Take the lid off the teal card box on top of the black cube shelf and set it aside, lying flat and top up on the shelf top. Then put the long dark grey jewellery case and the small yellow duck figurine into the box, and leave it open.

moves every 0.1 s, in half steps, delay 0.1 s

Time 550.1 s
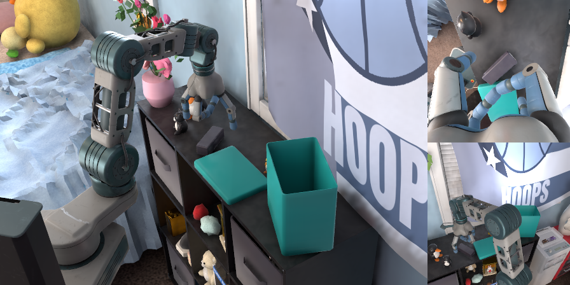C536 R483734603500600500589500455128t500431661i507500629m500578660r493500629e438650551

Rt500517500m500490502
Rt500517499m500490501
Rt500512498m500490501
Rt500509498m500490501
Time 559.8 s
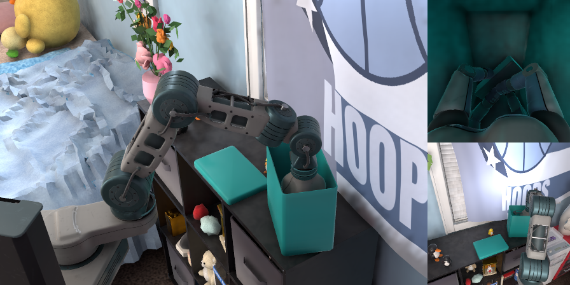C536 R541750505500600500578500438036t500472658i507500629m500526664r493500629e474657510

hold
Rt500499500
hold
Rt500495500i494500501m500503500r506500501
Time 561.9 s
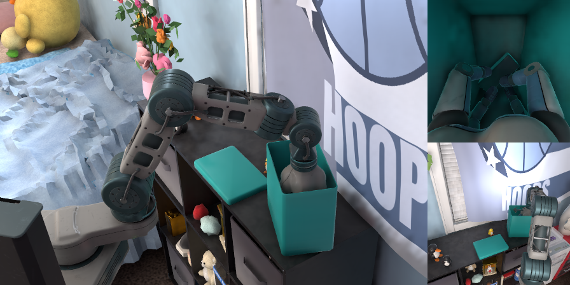C536 R540736505500600500578500438045t500467658i515500642m500531659r485500642e469654509

R501390503i503500503m500502499r497500503
R499392502i503500503m500501499r497500503
R499398502i503500503m500500499r497500503
R500408500i503500503
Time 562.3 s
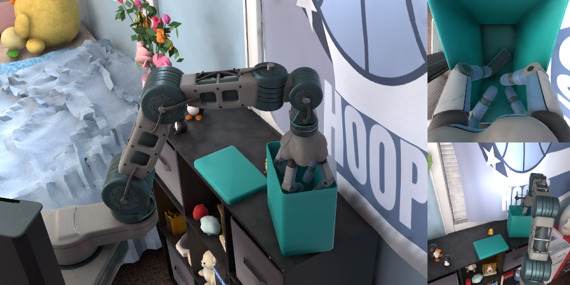C536 R540712506501600500578499438047t500467658i518500645m500533658r482500645e469654509

R499420504499496502500i503500503r497500503
R488444525499474502500
R477470549500450500500i503500502r497500502
R471482564500438500500i503500502r497500502
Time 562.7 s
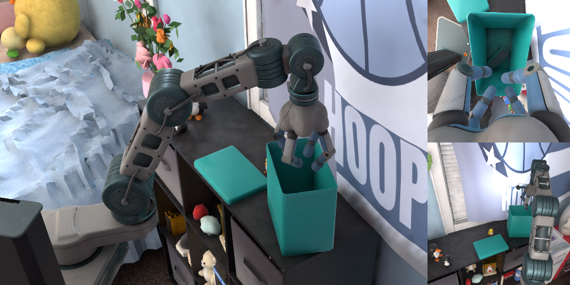C536 R540698508500600500583500444047t500467658i521500648m500532658r480500648e470654509

R470486566500434500500i503500502r498500502
R471488564500434500500i502500502r498500502
R468486565500434500500i502500502r498500502
R468486567501434498500i502500502r498500502
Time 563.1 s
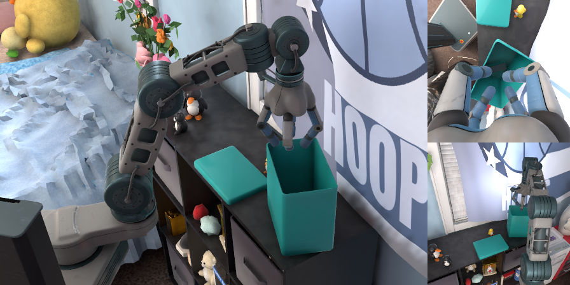C536 R533695523501600500600499494047t500467658i524500650m500532658r477500650e463651515

R470492566500436500500i502500502r498500502e481494510
R475502565500438500500i502500502r498500502
R480514563500438500500i502500502r498500502
R485530567500440500500i502500502r498500502
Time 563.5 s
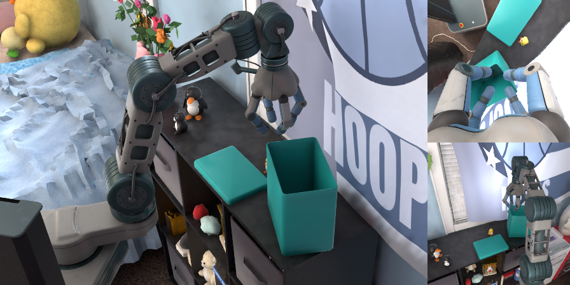C536 R527694535502600500593498536047t500467658i526500653m500532658r474500652e460650516

R487546568499444502500i502500502r498500502
R493562568499446502500i502500502r498500502
R497576569500448500500i503500502r497500502
R499588568500450500500i503500502r497500502
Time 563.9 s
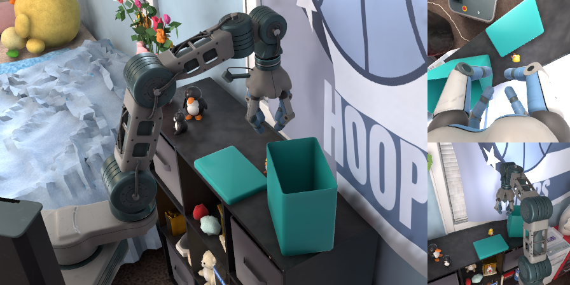C536 R525705552501600500566499575047t500467658i529500655m500532658r471500655e460651522

R502594567500452500500i503500502r497500502
R504588562500458500500
R503576553500464500500
R501554537500474500500
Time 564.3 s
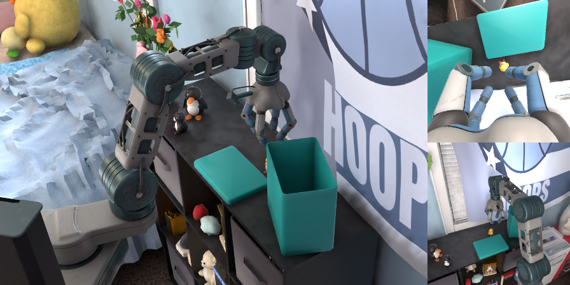C536 R525724565500600500537500593047t500467658i532500657m500532658r468500657e464654529

R500532522500484500500
R501514509
R500504504503498499500
hold
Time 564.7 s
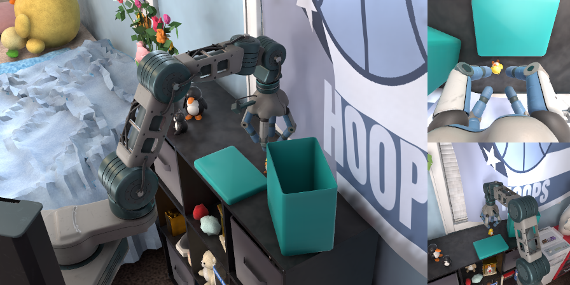C536 R525730570500600499527501596047t500467658i532500657m500532658r468500657e465655531

hold
R502542494
R504582491
R503586493
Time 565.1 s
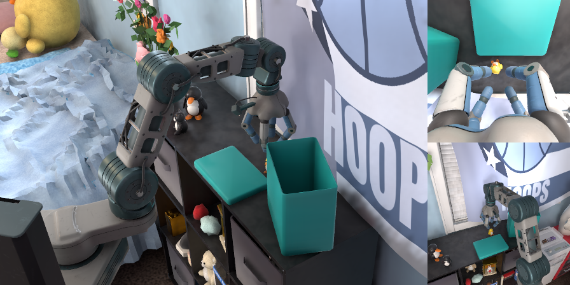C536 R525734570500600500527500596047t500467658i532500657m500532658r468500657e466655531

R501564498
R498534499
R500510500
hold
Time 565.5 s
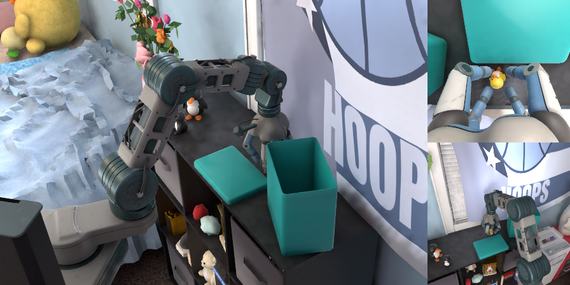C536 R526748569500600500527500596047t500467658i532500658m500532658r468500657e469657532

hold
R500500500t500505502i496500501m500496501r504500501
hold
Rt500506501
Rt500509499i496500501m500496501r504500501
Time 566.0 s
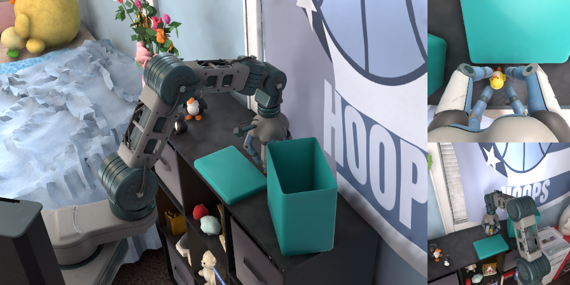C536 R526748569500600500527500596040t500471659i530500658m500529659r471500658e469657532

Rt500510498i496500501m500496501r504500501
hold
Ri496500500m500496500r504500500
Ri496500500m500496500r504500500
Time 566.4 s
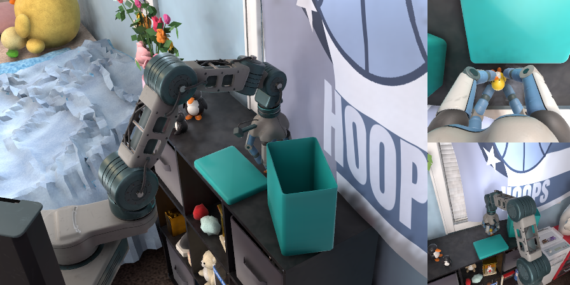C536 R526748569500600500527500596026t500481658i526500659m500526660r474500659e469657532

Ri496500500m500496500r504500500
Ri496500500m500496500r504500500
Rt500501500i496500500m500496500r504500500
Rt500502500i496500500m500496500r504500500
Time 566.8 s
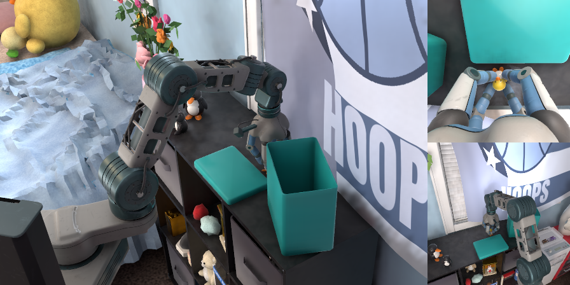C536 R526748569500600500527500596022t500481658i521500659m500522660r478500659e469657532

R500496500i496500500
R500472500t500503499m500496500r504500500
R501444498t500503498i496500500m500496500
R500420494500494500500r504500500
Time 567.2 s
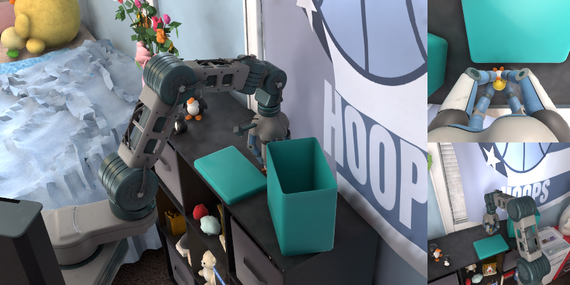C536 R526746569500600500527500596021t500482658i519500660m500522661r479500660e468657532

R501406486497486501500t500502497i496500500m500494499r504500500
R506398468497474501500
R507398453500464500500
R508398445500458500500
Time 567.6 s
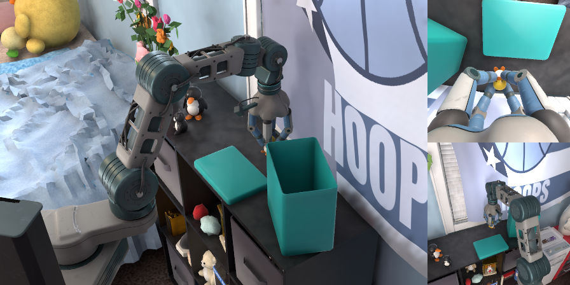C536 R527724564500600500513500599021t500483656i518500661m500522663r480500662e464653526

R509396443500456500500
R508398445499456502500
R509400443499456502500
R512412440499454502500
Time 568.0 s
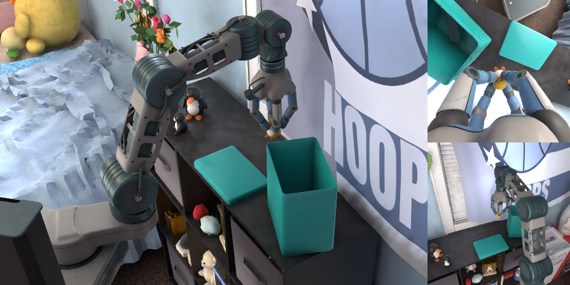C536 R528702552500600500481500598021t500483656i518500661m500522663r480500662e465653521

R517430434498452499500
R526462422498448499500
R531490413499444502500
R534514412499446502500
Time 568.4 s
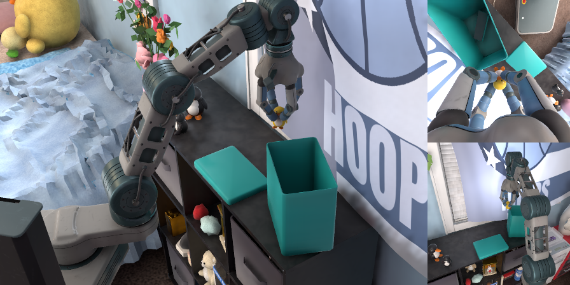C536 R532689537501600500447500585021t500483656i518500661m500522663r480500662e471655515

R532524422500452500500
R524520445500466500500
R515510467500478500500
R508504486
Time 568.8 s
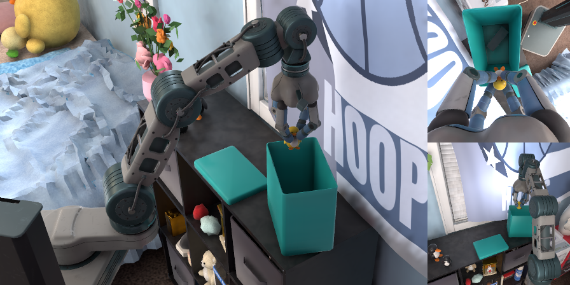C536 R538693523499600501425499566021t500483656i518500661m500522663r480500662e473656509

hold
R500500500498500499500
hold
hold
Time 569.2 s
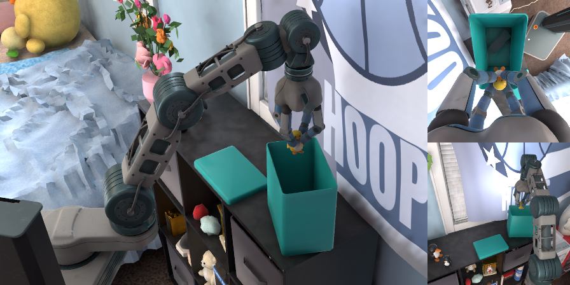C536 R539693522500600500422500562021t500483656i518500661m500522663r480500662e474657508

hold
R500526500
R500552500
R498568499
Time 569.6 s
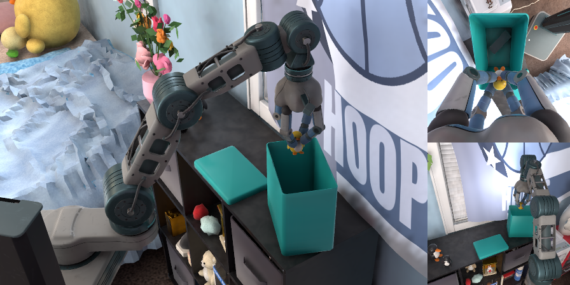C536 R539697522499600500422500562021t500483656i518500661m500522663r480500662e472655507

R500574500
R500582500
R500586500
R498586499501498498500
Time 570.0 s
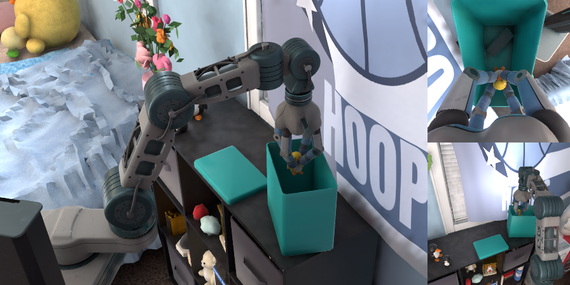C536 R539714522499600500422499562021t500483656i518500661m500522663r480500662e469654505

R500586500
R499582502507500498500
R500578506514500501500
R498572510523500502500
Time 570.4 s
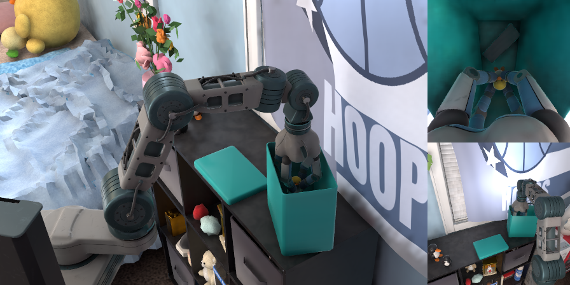C536 R539733522500600503421498562021t500483656i518500661m500522663r480500662e471655503

R498566510526502504500
R498552506519502501500
R497536501509500499500
R497518501
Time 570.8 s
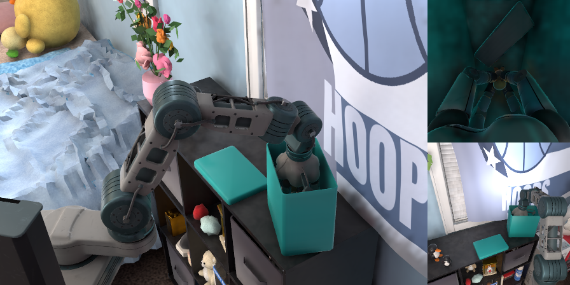C536 R539746524498599517422488561021t500483656i518500661m500522663r480500662e474657499

R500506500
hold
hold
Rt500494500i504500500m500504500r496500500
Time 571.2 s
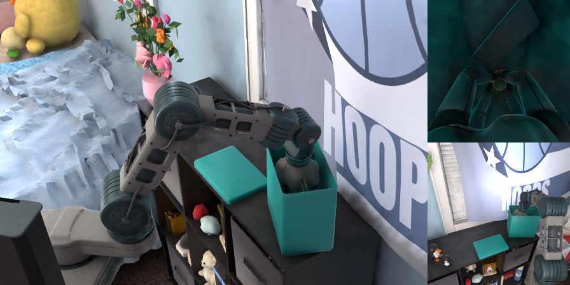C536 R538747524498598517421488561020t500483656i518500661m500521662r480500662e475657499

Rt500493500
Rt500494499m500504500
Rt500495501i504500500r496500500
Ri504500500m500500499
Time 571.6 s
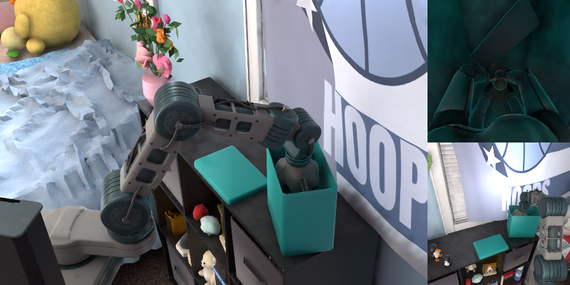C536 R538747524498598517421488561029t500477655i521500661m500525662r476500662e475657499

Rt500501502r499500500
Rt500504502
Rt500505501
Rt500502500i503500500m500503499r497500499
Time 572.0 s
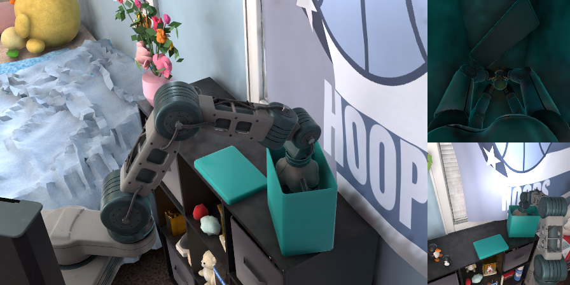C536 R538747524498599517421488561029t500477657i525500661m500525661r474500662e475657499

Rt500499500i504500500m500504500r496500500
Rt500497500m500504500r496500500
Ri504500499m500504499r496500499
R500496500i504500499m500504499r496500499
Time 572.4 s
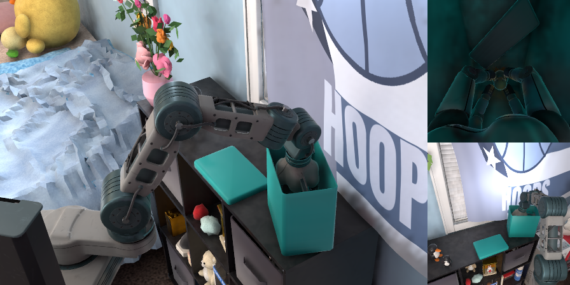C536 R538747524498598517421488561033t500477657i528500661m500528661r471500662e475657499

R500476500i504500499m500504499r496500499
R501452498496500500500i502500499m500502499r499500499
R501436492481500499500i499500499m500500499r501500499
R502428488471500497500i498500498m500498498r502500498
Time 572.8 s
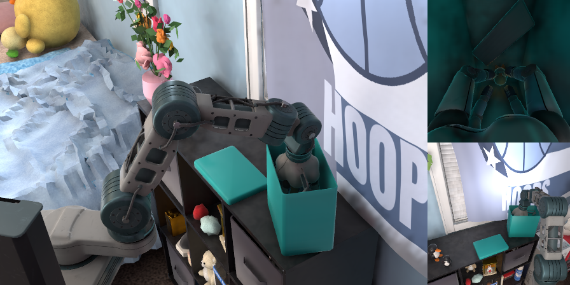C536 R539742524498599516421489561037t500476657i532500660m500532660r467500660e473656499

R500414494475500497500i498500498m500498498r502500498
R500400496487500499500i498500498m500498498r502500498
R499392497i498500499r502500499
R500390500497500501500
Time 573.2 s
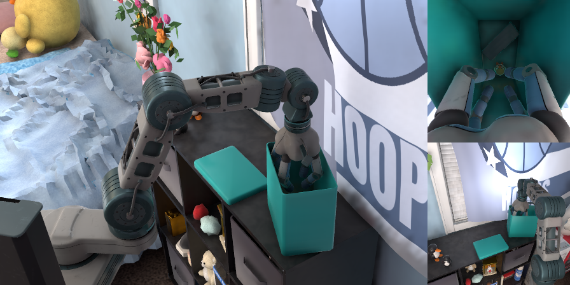C536 R539724522500600501422499562035t500476657i530500658m500529658r470500658e469654504

R494394500
R481402499
R446426494
R413452486
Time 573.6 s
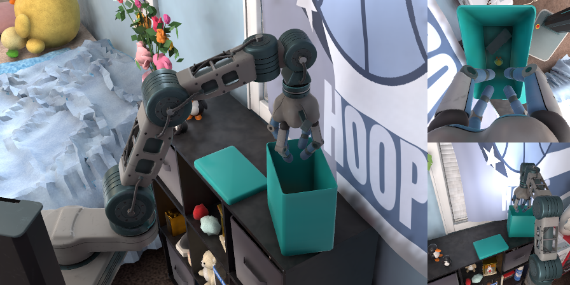C536 R537701522500600501421500562034t500476657i528500657m500529657r471500658e468653506

R393462482
R396466486
R435480490
hold
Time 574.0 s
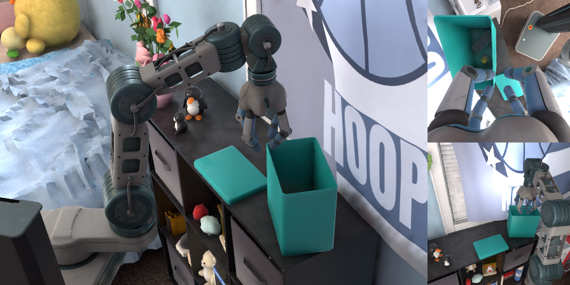C536 R517692518501600500422500562034t500476657i528500657m500529657r471500658e449647501

R499502502
hold
hold
hold
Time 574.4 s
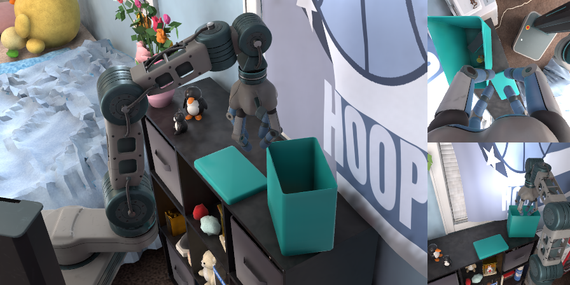C536 R514691518500600500422500562034t500476657i528500657m500529657r471500658e447647501

hold
hold
hold
hold
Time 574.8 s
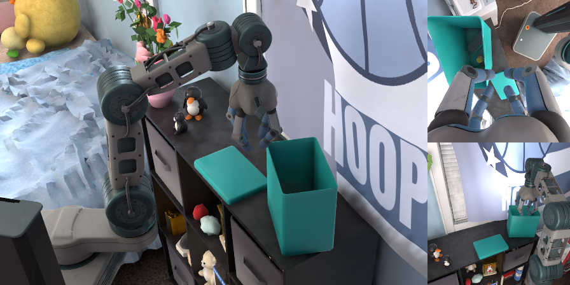C536 R514691518500600500422500562034t500476657i528500657m500529657r471500658e447647501

hold
hold
hold
hold
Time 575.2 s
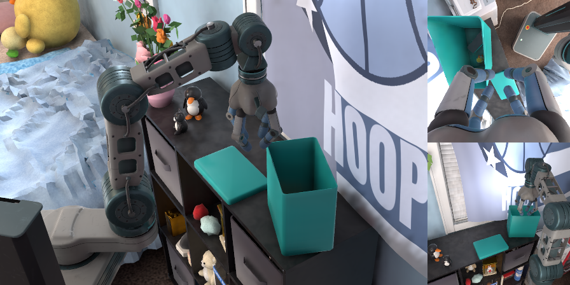C536 R514691518500600500422499562034t500476657i528500657m500529657r471500658e447647501

hold
